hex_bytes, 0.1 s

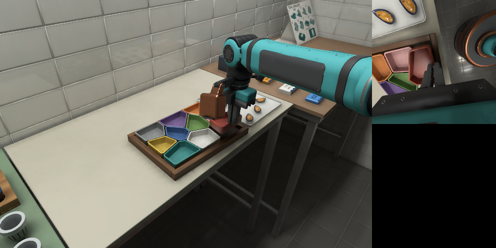R 152 458 691, 0 100 0, 68 0 -73, 5. Camera 539, 0 57 82, 100 0 0

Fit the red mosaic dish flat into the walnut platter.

801800800800800800FFF
